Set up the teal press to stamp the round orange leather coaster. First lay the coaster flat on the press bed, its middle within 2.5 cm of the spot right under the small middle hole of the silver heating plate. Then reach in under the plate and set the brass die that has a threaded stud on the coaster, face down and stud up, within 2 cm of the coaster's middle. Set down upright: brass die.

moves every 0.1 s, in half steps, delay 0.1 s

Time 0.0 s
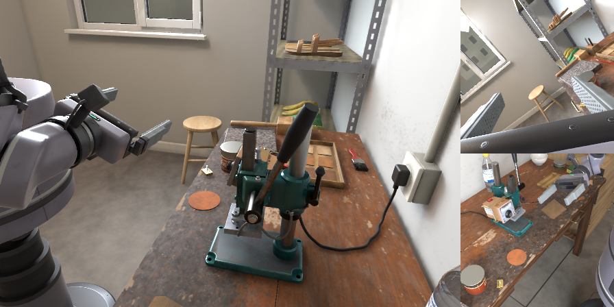C527 R459547381525507597587542475110e421469337

hold
R502504501497502501500
R505510504495504502500
R511522509492508503500
R516534514487514505500
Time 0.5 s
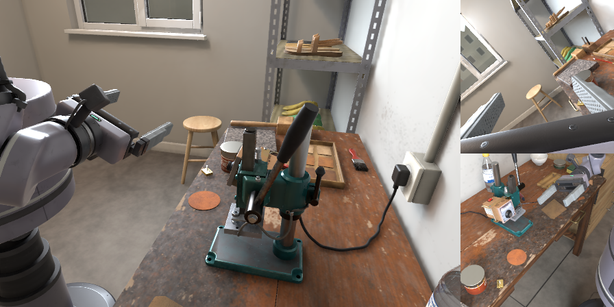C527 R460549382527510596586542472110e421468338

R521544518480518506500
R525554522476520509500
R529558524474524510500
R530558522474524510500
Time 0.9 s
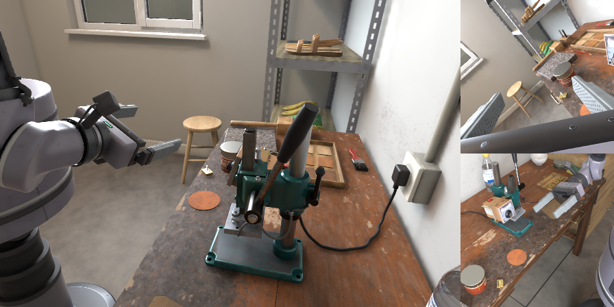C527 R465560386539525589579541454110e422466340

R526558520474524510500
R526558520474524510500
R524556519474524508500
R523552517474522508500
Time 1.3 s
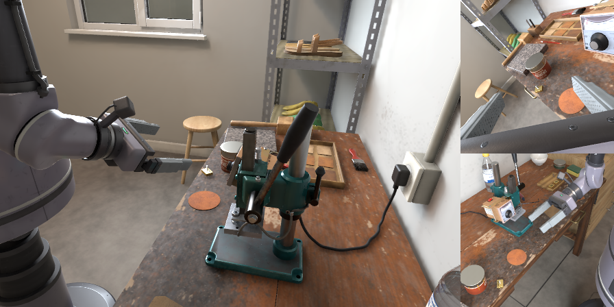C527 R471572391551543574566536434110e426464347

R521550516476520509500
R521546516479520508500
R521546516479520508500
R520544515479520508500
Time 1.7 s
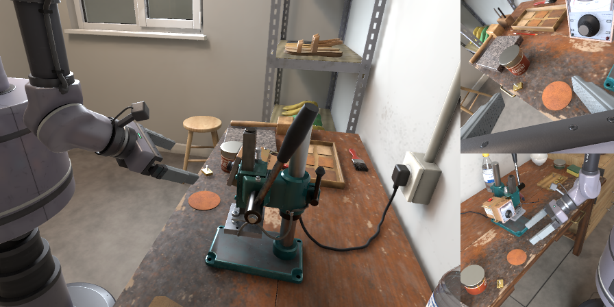C527 R476583394558558558552528420110e432464355

R520544515480518506500
R520544515480518506500
R520542515479520508500
R518542514479520508500
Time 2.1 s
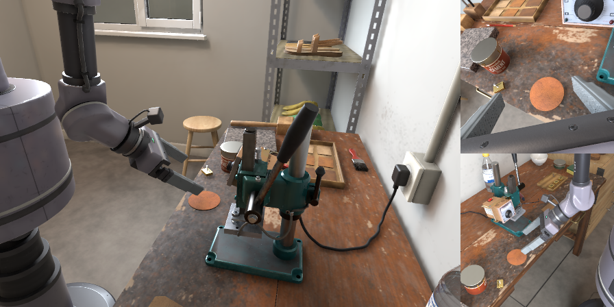C527 R480593398561569540539518410110e440467368

R520544515478518506500
R522544514480518506500
R522546514482516505500
R523546512485514504500
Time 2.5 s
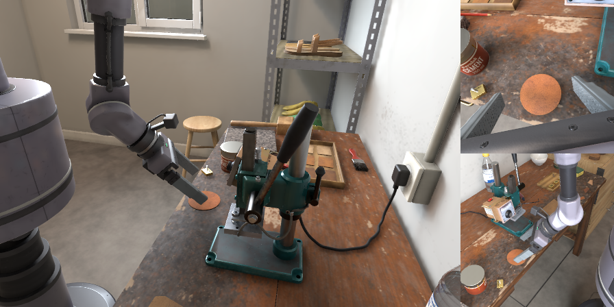C527 R484603401561577521526506404110e446471384

R522540510490510502500
R518528508493504501500
R511514505
R504506502
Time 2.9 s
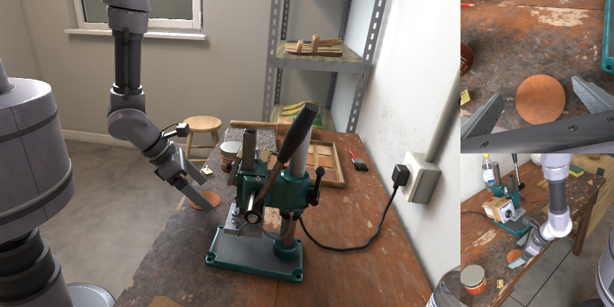C527 R488611403560579513521500402110e449477394

hold
hold
hold
R501502498
R501506498
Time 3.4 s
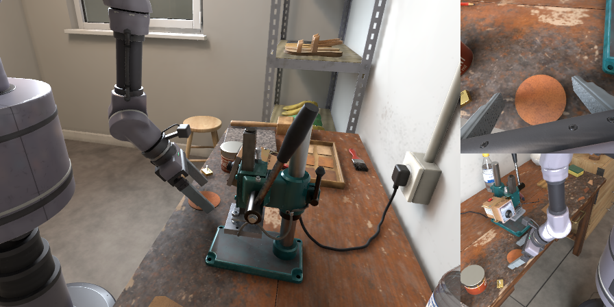C527 R489612403560579512521500402110e449478394

R501510498
R501510498
hold
hold
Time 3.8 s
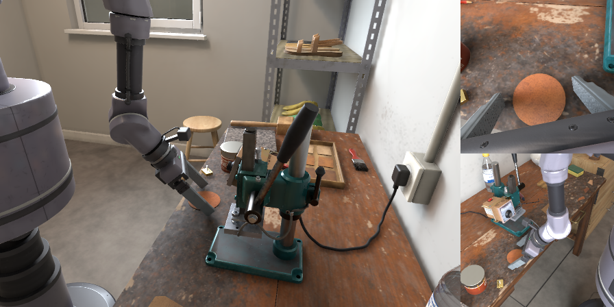C527 R489613402560579513521500402110e450480394

R500502500500502500468
hold
R500502500500500500500
hold
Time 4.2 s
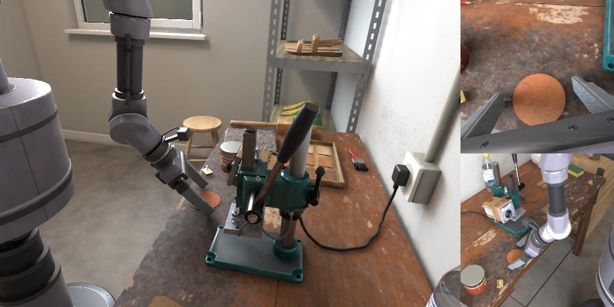C527 R489613402560579512520500402110e450480394

hold
R500502500
hold
hold
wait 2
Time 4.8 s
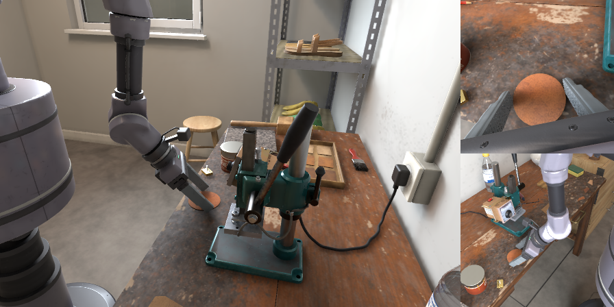C527 R489613402560579512520500402083e450480394

R500494500
R499482497
R501466487
R502456475500502500500
R505466450500506500500
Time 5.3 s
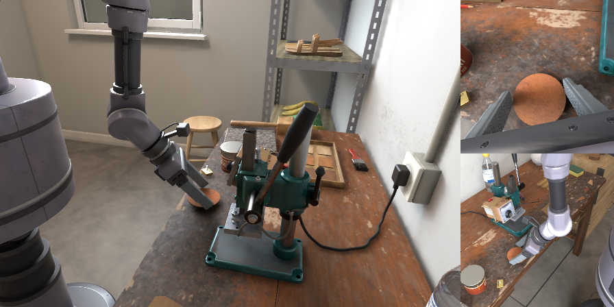C527 R489609401560579512520500402083e448476392

R509482425500508500500
R511492411500508500500
R511494406500510500500
R509496406500510500500
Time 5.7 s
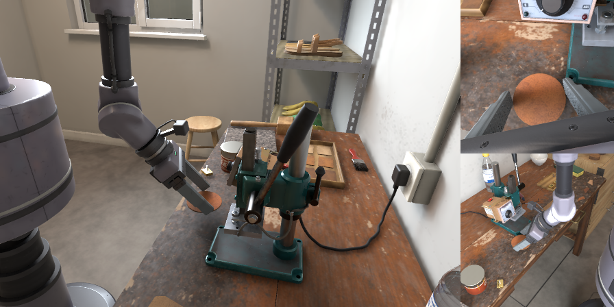C527 R490604386561579510515500401083e445471380

R508498407498508499500
R507498420497508501500
R507498435499508502500
R504498456
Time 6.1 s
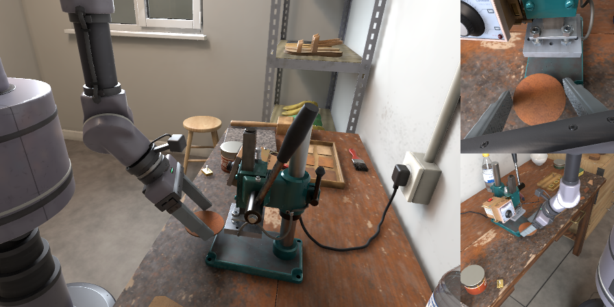C527 R492603366561579506509500400083e441471366

R503498473
R501498487498502499500
hold
hold
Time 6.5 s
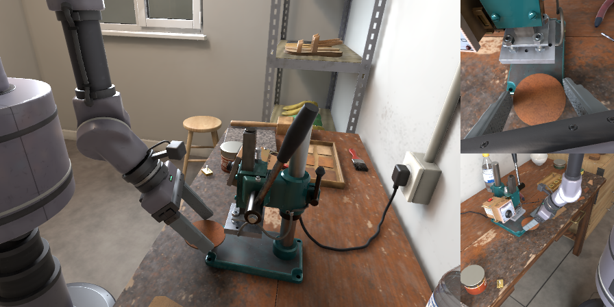C527 R493603359561579504507500400083e439471362

R512504503
R525510502
R540514503
R549518502
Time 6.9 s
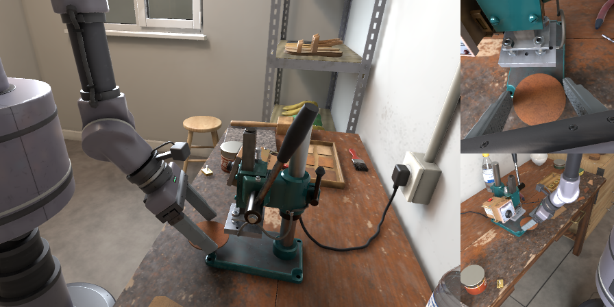C527 R495604360561579504506500400083e440472363

R543516502
R530512502
R522508501
R515508500
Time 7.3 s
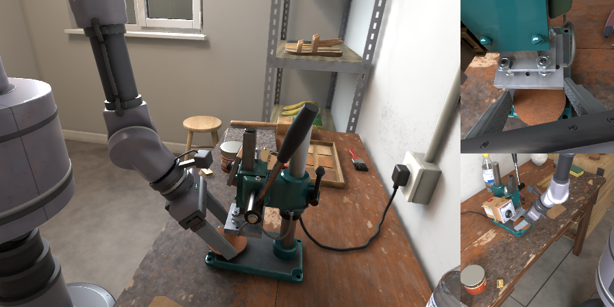C527 R504608360561579504507500400083e443477365

R508506501
hold
hold
R500500500500500500511
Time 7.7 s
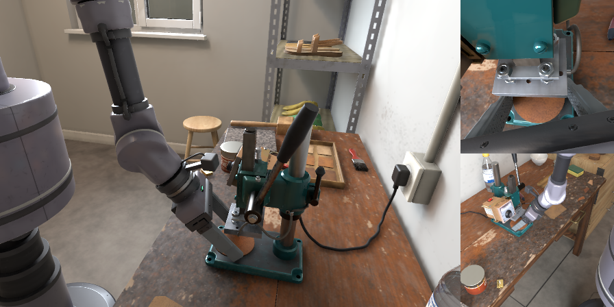C527 R507609360561579504506500400083e444478366

hold
hold
hold
hold
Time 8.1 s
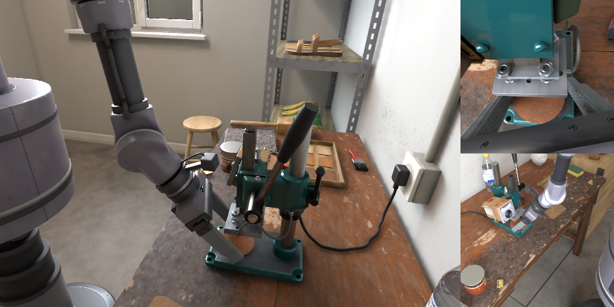C527 R506609360561579504506500400094e444478366

hold
R492494499
R483484499500500500493
R466476498
R452474505500498500485
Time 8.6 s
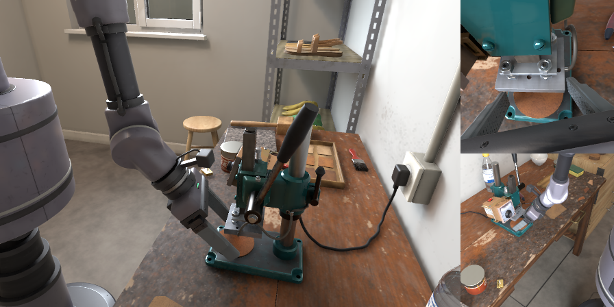C527 R504606360561579504506500400094e443476365

R451478537500494500500
R457484573501488498478
R467494595501484498500
R474500602502482501492
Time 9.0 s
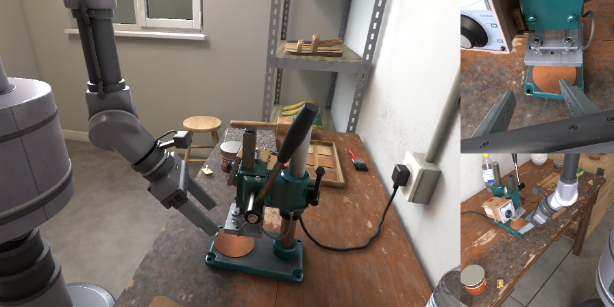C527 R494602371562578507512500401072e441470368

R479504607502482501500
R482504606501482498492
R482502606501482498500
R480502605503482499493
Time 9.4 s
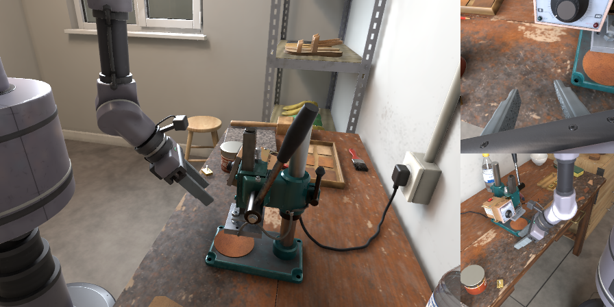C527 R489602394561578515525499403056e445469382

R480502605503482499500
R480502605503482499495
R480502605503482499500
R481502601503482499500
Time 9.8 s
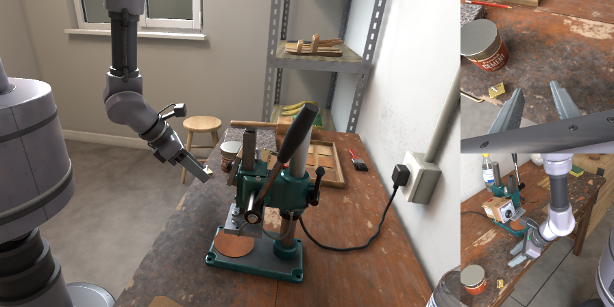C527 R485603417559577523537500407044e446470399

R489510589501486498500
R499518572501488498500
R509524543
R515528520
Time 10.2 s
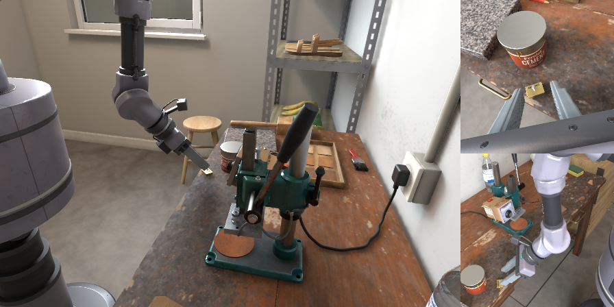C527 R483605434557577529546499411044e445473414

R516524509
R511516505
R505508502
hold
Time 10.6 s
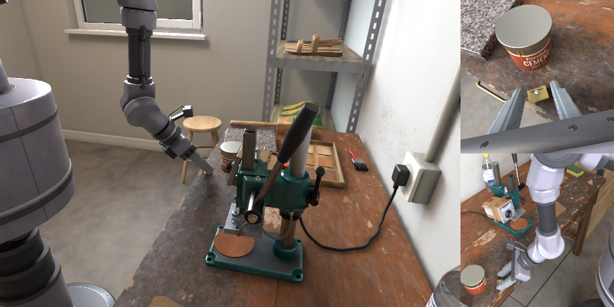C527 R486610437557577530546500411044e446478416

hold
R500500500500500500460
R500500500500500500460
R500500500500500500460
hold
R500500500500500500477
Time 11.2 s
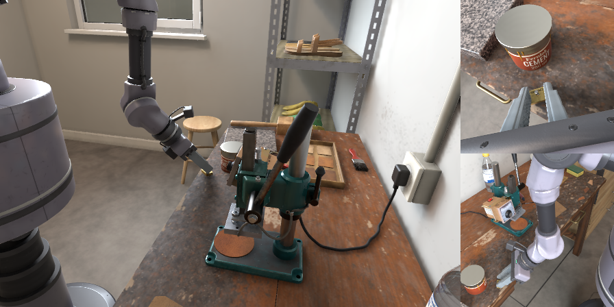C527 R486610437557577530546500411012e446478416

hold
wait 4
R497490497
R492480492
R482466481500502500500
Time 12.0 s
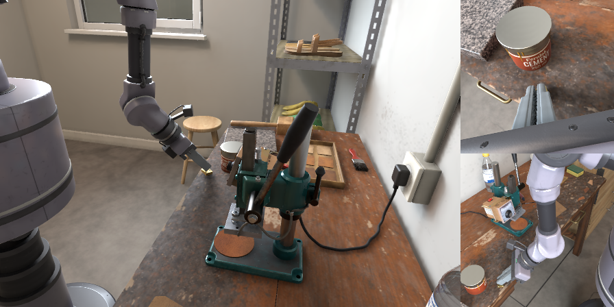C527 R486609436557577530546500411004e446477416

R479458464500506500500
R490470434500514500500
R506488407500520500500
R516498395500524500500
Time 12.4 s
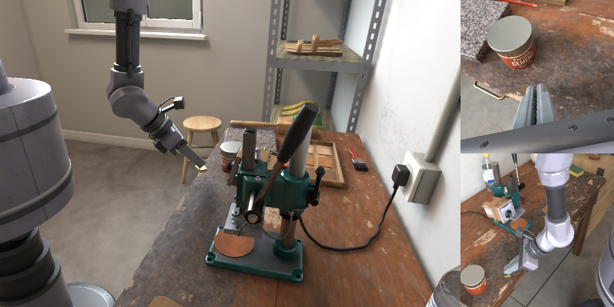C527 R483602425559577526540500408004e445470410

R515500393500526500500
R514500395500526500500
R517500394498526499500
R517500394497526501500
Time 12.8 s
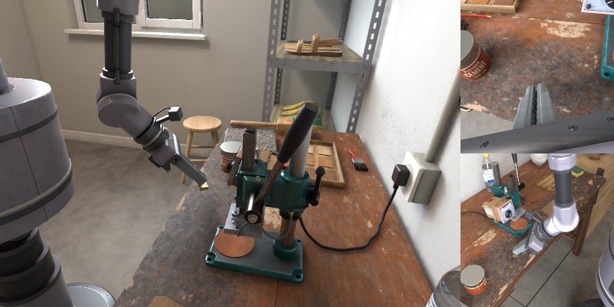C527 R486601402563576515522501402004e446470393

R515500393497526501500
R515500393498526499500
R516500395500526500500
R515498408500524500500
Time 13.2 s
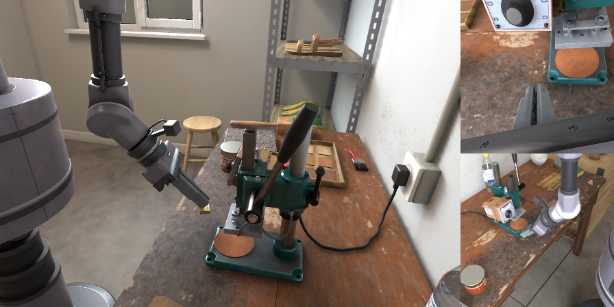C527 R489601378564576502503501400004e444470379

R511498422497520501500
R507500444497514501500
R504500467500510500500
R502500486
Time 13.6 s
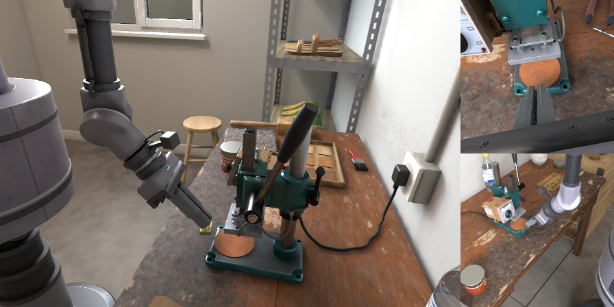C527 R491601363564577494490500400004e442469370

R502500496
hold
hold
R509502500
R519506497
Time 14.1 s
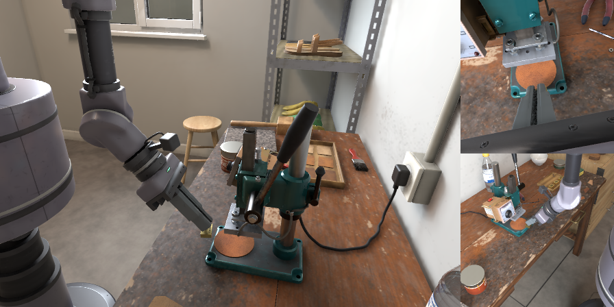C527 R492601362564577493489500401004e442470369

R532508497
R541510496
R537510497
R525508498
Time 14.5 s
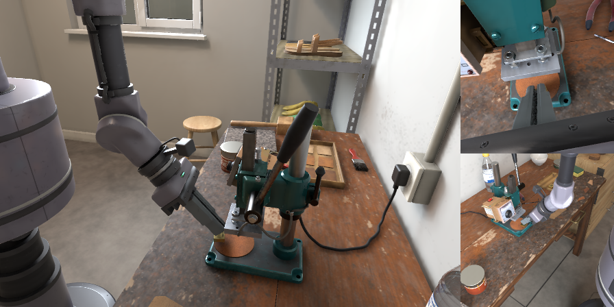C527 R499604361564577493489500401004e443472370

R519506497
R514506498
hold
hold
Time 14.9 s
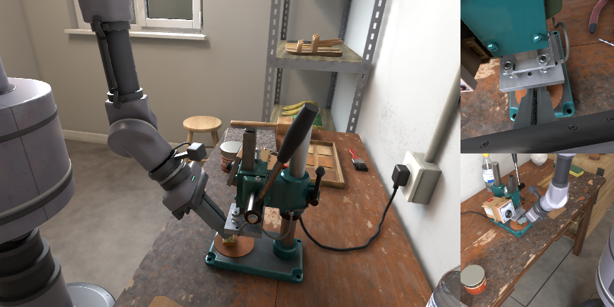C527 R503605361564577493489500401004e444475370

hold
R500502500500500500520
hold
hold
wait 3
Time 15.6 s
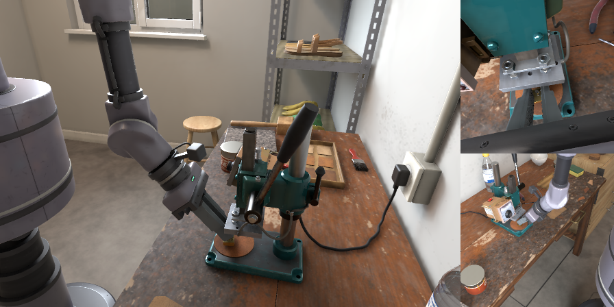C527 R503605361564577493489500401024e444475370

R498498499
R491496500
R481492503500500500513
R465486504
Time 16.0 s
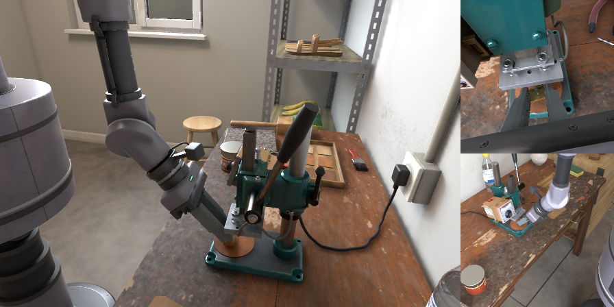C527 R502605361564577493489500401034e444474370

R452478505500500500538
R438466506
R431460509500500500540
R435460508500500500526
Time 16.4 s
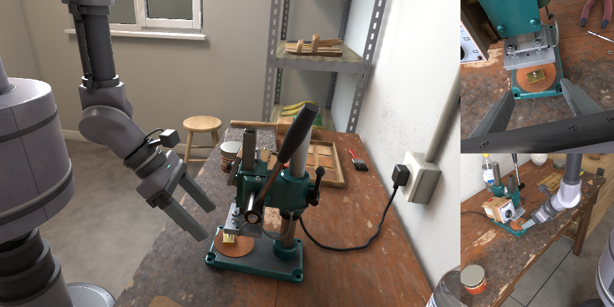C527 R490598362564576493489500401085e441468369

R445466506500500500514
R461478505
R477486503
R489494500
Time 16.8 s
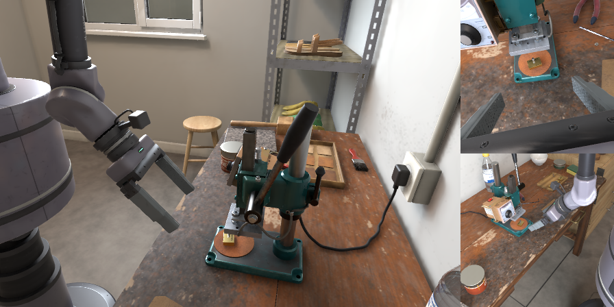C527 R479592363564576493489500401110e436460368

hold
hold
hold
hold
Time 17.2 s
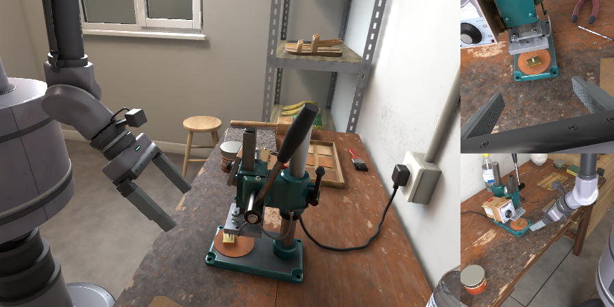C527 R478591363564576493489500401110e436460368

hold
hold
hold
hold
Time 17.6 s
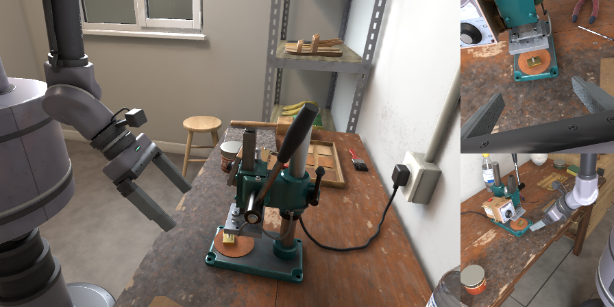C527 R478591363564576493489500401110e436460368

hold
hold
hold
hold
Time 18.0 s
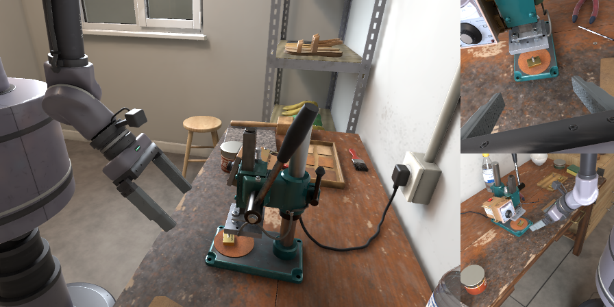C527 R478591363564576493489500401110e436460368

done
